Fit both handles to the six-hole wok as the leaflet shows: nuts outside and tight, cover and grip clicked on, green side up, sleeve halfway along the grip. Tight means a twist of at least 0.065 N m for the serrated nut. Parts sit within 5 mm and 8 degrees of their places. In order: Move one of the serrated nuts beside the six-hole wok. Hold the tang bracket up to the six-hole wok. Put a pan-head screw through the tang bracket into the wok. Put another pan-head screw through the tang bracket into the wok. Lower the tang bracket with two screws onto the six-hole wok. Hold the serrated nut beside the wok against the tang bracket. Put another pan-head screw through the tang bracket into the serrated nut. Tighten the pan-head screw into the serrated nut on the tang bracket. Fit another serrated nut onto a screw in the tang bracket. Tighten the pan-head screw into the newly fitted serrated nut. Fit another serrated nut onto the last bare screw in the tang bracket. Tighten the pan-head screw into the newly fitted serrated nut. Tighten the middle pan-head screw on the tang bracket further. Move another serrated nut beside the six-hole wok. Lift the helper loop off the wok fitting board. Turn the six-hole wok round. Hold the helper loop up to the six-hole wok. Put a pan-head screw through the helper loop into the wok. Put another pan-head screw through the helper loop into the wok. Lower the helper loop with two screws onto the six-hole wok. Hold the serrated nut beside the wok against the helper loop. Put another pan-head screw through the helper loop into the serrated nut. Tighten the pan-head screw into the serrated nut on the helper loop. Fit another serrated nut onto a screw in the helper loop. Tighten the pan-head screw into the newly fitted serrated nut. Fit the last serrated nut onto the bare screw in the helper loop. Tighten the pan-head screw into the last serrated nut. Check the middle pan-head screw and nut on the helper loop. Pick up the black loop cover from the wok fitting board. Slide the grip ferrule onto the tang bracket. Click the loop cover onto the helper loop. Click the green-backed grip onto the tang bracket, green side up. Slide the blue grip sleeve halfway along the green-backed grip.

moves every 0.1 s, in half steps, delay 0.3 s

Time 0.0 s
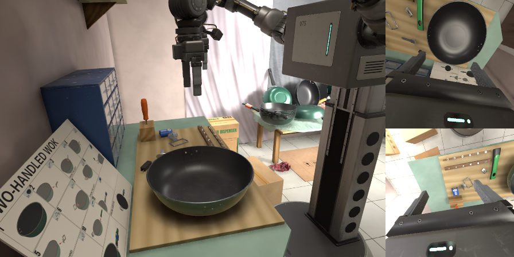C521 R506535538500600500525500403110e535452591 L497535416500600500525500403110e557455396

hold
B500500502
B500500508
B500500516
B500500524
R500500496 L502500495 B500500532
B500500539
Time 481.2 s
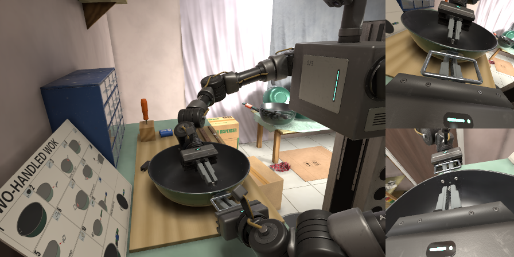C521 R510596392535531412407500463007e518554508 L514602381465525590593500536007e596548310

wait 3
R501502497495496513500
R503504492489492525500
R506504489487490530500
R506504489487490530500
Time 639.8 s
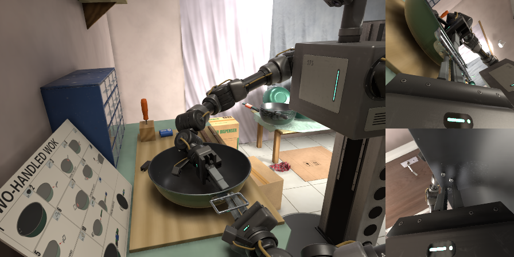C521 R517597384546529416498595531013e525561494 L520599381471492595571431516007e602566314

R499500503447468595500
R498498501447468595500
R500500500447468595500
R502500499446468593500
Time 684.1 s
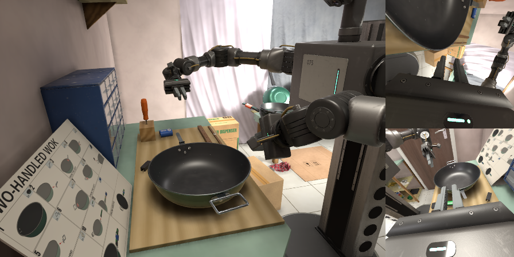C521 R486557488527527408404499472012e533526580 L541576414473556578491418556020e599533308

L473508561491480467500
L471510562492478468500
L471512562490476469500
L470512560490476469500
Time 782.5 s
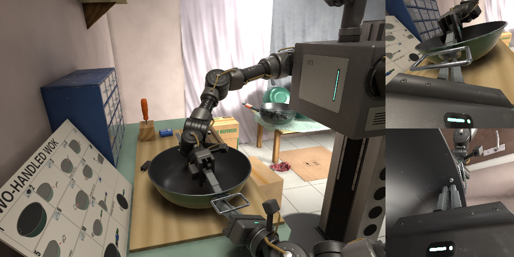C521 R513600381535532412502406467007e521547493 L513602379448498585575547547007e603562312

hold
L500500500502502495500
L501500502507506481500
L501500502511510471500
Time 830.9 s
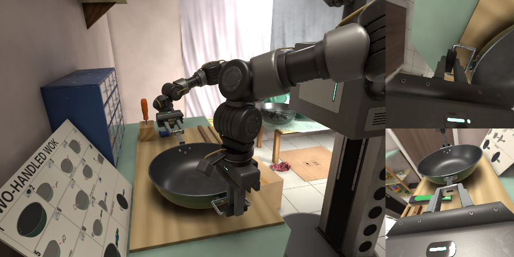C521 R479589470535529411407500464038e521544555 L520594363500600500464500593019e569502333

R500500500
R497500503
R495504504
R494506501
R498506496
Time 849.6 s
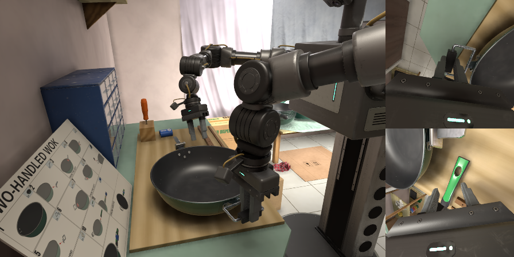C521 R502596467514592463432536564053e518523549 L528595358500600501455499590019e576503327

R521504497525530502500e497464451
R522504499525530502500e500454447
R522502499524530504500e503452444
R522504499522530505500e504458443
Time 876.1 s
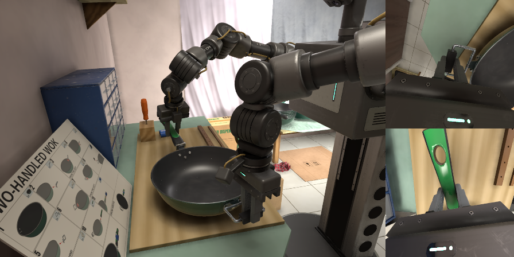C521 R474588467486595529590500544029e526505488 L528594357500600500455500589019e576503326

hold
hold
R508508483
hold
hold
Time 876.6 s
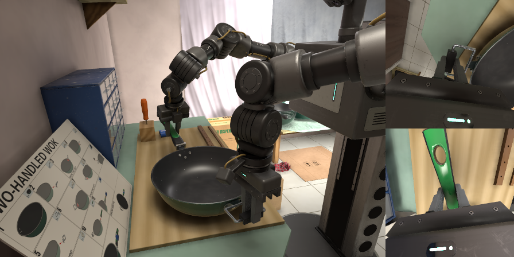C521 R475588466486595529590500544029e526505488 L528594357500600500455500589019e576503326

R506506489
R502504495
R500502500
R498500505
R496500506
hold
L497500503
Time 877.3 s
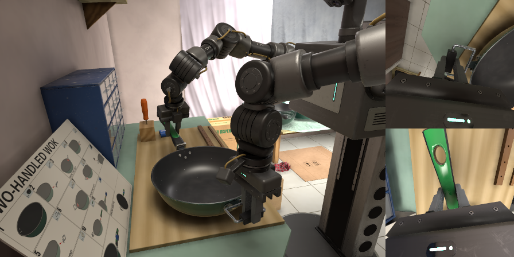C521 R475588466486595529590500544029e525505488 L528594357500600500455500589019e576503326

R499500503
hold
L501500502
R499500503
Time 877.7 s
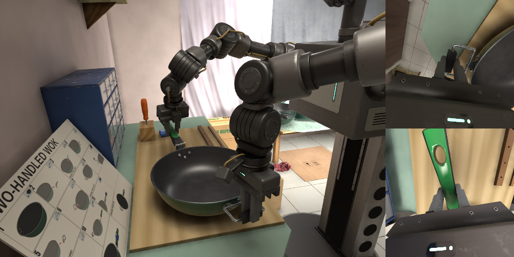C521 R474588467487595528590499545029e525505489 L528594357500600500455500589019e576503327

hold
L500500500
hold
hold
R498498505
R497498508
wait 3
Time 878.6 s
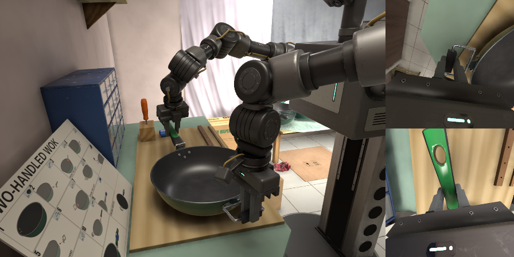C521 R474588467487595528590499545029e525505490 L528595358500600500455500589019e576503327

R500500500
R503502497
hold
hold
R500498500500500500500
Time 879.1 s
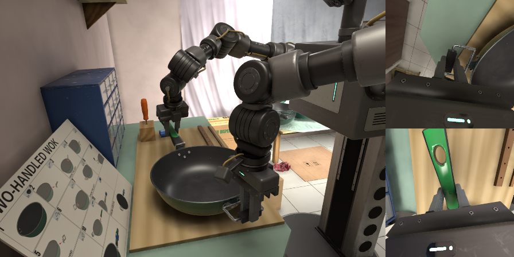C521 R474588467487595528590499545029e525505490 L528595358500600500455500589019e575503327

hold
hold
hold
R500500500500500500517
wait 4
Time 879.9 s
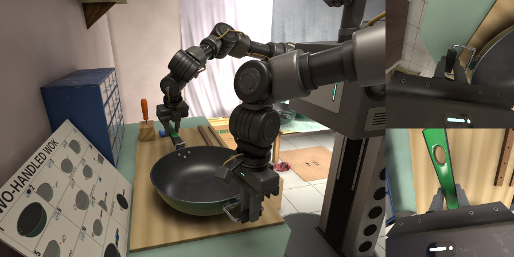C521 R474588467487595528590499545029e525505490 L528595358500600500455500589019e576503327

hold
R501496497
R508466488e515472489
R511430477500500500514e529450478
R509428496496510502500e521448502
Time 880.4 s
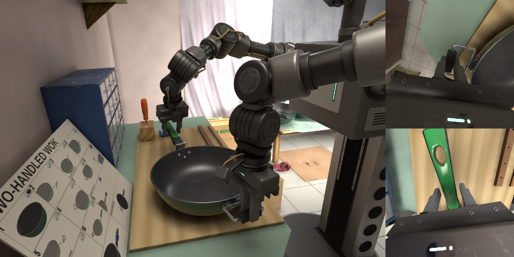C521 R474588467487595528590499545046e525505490 L528595358500600500455500589019e576503327

R503454530492526506500e501456539
R496478557490536507500e489466567
R492484563489538505500e487474572
R492482559489538505500
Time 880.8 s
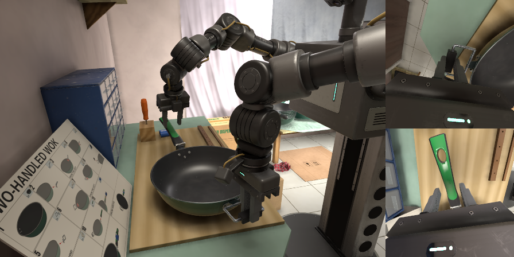C521 R475577466487596527591501540046e529498488 L528595357500600500455500589019e576503327

R493480556489538505500
R492484559489538505500e496478563 L499500503
R493488561489538505500e498480563
R491494557491538504500
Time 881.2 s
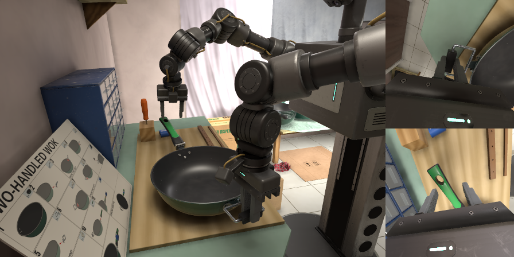C521 R474573478489597522599508514060e526492501 L528595357500600500455500589019e576503327

R489498553491538504500
R487506552490540502500
R488510550490540502500
R487516548490538502500
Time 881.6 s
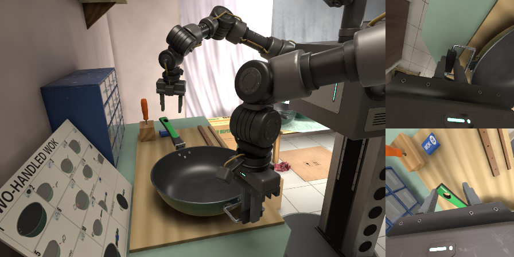C521 R473571489491598518598511487060e526489514 L528595357500600500455500589019e576503327

R485520549490538502500
R484526547492538502500
R483532545492538502500
R483538543492538502500
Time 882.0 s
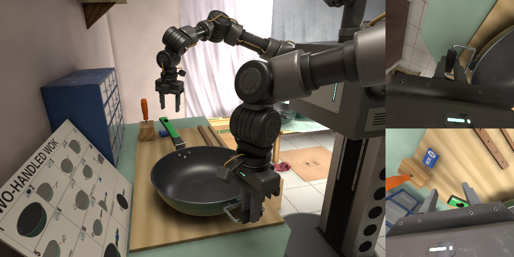C521 R470574499493599513591512459060e524491525 L528595357500600500455500589019e576503327

R481538544492538502500
R482540542493538499500
R482542542493538499500
R480544542493540499500
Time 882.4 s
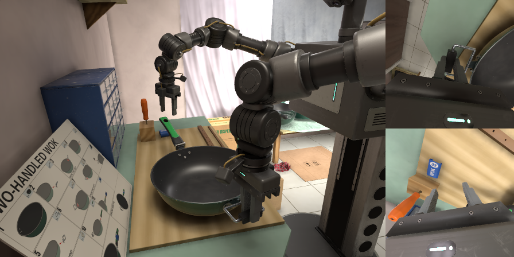C521 R467580509495599509576509436060e522497533 L528595357500600500455500589019e576503327

R480542542494540501500e495530522
R480540542494540501500
R482540542493538499500
R486534535495532498500
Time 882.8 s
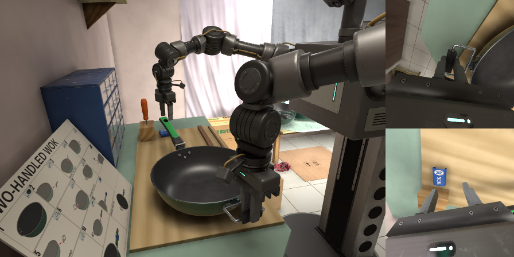C521 R463589517498600505556505417060e520505538 L528595357500600500455500589019e576503327

R488526527496524500500
R495514513497512499500
R498504505
R500500500500500500500
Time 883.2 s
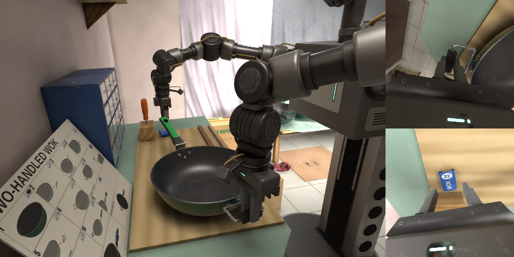C521 R460596525500600501533501406060e518512541 L528595357500600500455500589019e576503327

hold
hold
hold
R499536498
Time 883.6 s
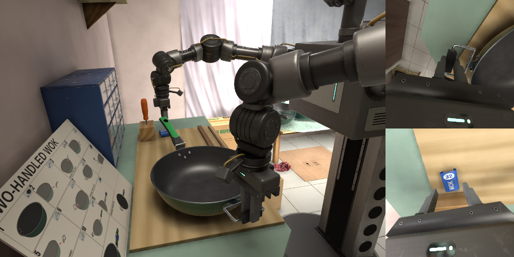C521 R459597526500600500530500405060e518514541 L528595357500600500455500589019e576503327

R499572498
R499580498
R497558499
R499536498
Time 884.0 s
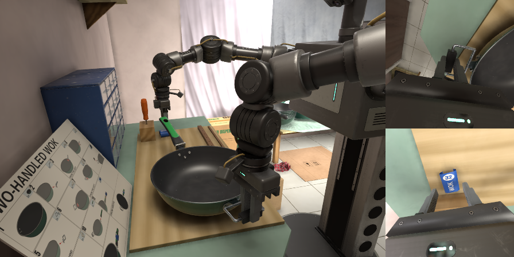C521 R460602526500600500530500405060e518515542 L528595358500600500455500589019e576503327

R500522500
hold
R501504502
hold
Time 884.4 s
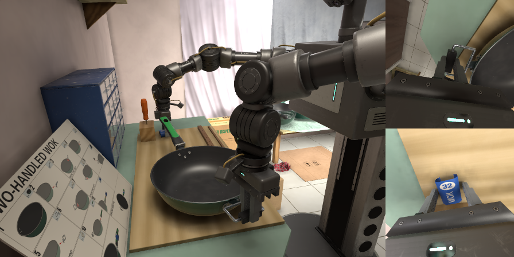C521 R459613525500600500530500405060e517524541 L528595358500600500455500590019e576503327

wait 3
R500498500500500500497
R500498500500500500496
hold
R500500500500500500497
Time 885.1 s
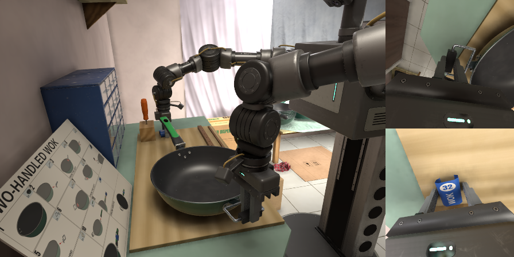C521 R459614526500600500530500405060e517525541 L528595358500600500455500590019e576503327

hold
R500500500500500500497
hold
R500500500500500500497
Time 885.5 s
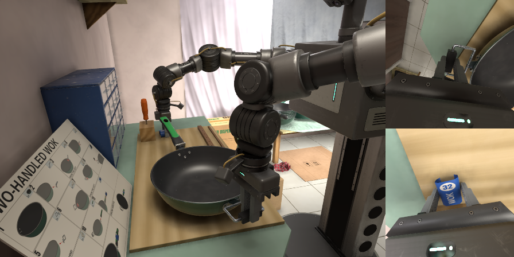C521 R459613526500600500530500405053e516525541 L528595358500600500455500590019e576503327

hold
R500500500500500500497
hold
hold
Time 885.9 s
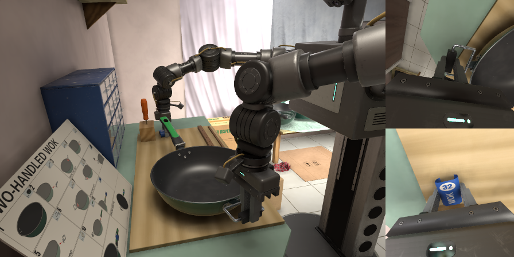C521 R459613526500600500530500405047e516525541 L528595358500600500455500589019e576503327

R501500502500500500496
R501500502500500500509
hold
hold
hold
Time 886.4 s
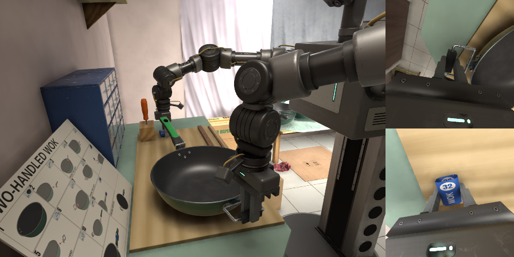C521 R459613526500600500530500405045e516525541 L528595358500600500455500589019e576503327

hold
R500468500
R501434497
R500402496
R502392495e509428487
R499386494
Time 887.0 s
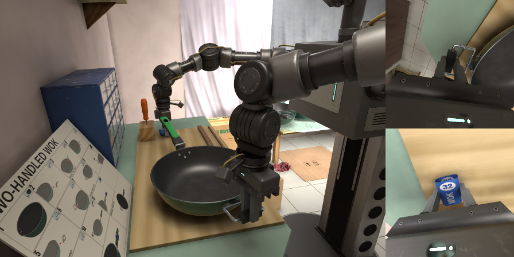C521 R459610526500600500530500405046e517523541 L528595358500600500455500589019e576503327

R499386494
R500406496e511444471
R500428496499498498500e511452471
R499454498502490499500
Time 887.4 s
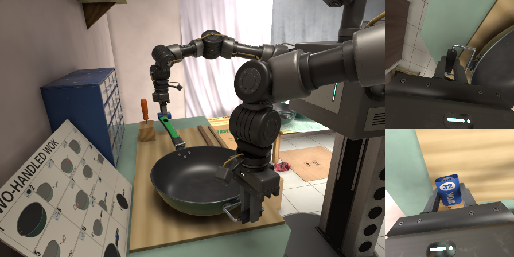C521 R459588524499600500530500405046e519510540 L528595358500600500455500589019e576503327

R498466496503480501500
R498476496505470502500
R499478494505462502500
R498480492507460501500
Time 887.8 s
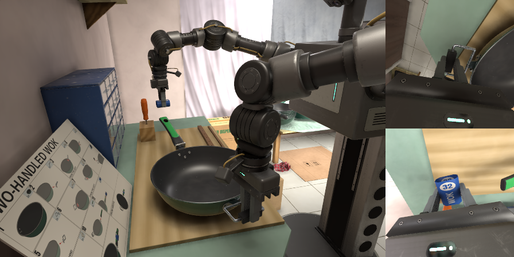C521 R459574524500600501534501406046e521500535 L528595358500600500455500589019e576503327

R498482492507462501500
R498484490507462501500
R497486488507462501500
R496490486509462500500
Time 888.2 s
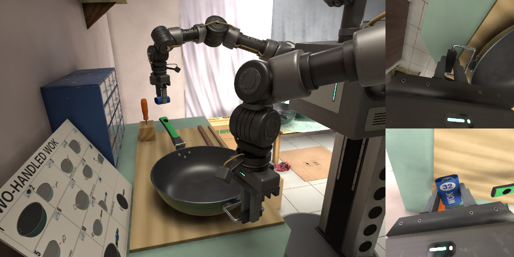C521 R459570522498600505557505418046e522496532 L528595358500600500455500589019e576503327

R497490484509462500500
R497492484509460500500
R497494484508462498500
R496498482508462498500
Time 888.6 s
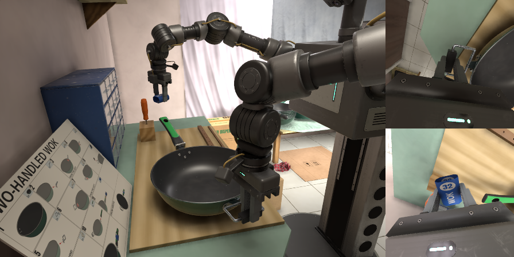C521 R458567520496599509577509437046e523493527 L528595358500600500455500589019e576503327

R497500479508462498500
R497500479508462498500
R497500479508462498500
R496502482509462496500
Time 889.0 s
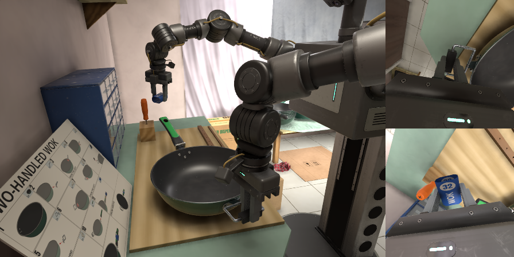C521 R457566516494599514591511461046e524491522 L528595358500600500455500589019e576503327

R497504484509462496500
R497506484509462496500
R498506486509462496500
R499508487511462495500
